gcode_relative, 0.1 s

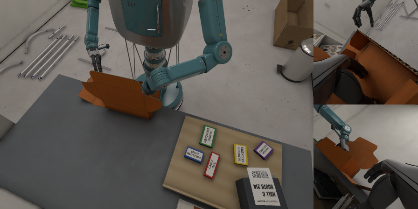R 337 -191 775, 64 45 -63, 50 38 78, 70, tips 15 4 124, 21 90 125, 4 89 125. L 462 91 778, 19 -1 -98, -5 100 -2, 63, tips 14 -10 124, 21 -88 126, 4 -89 126. Base. Camera 855 351 1499, -49 -20 -85, -34 94 -3

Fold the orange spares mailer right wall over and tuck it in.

T1 G91 G1 X3.9 Y-1.9 Z-19.4 A0.8 B-1.5 C-1.1 S70.3
T2 G91 G1 X0.0 Y0.0 Z0.0 A0.0 B0.0 C0.0 S67.8
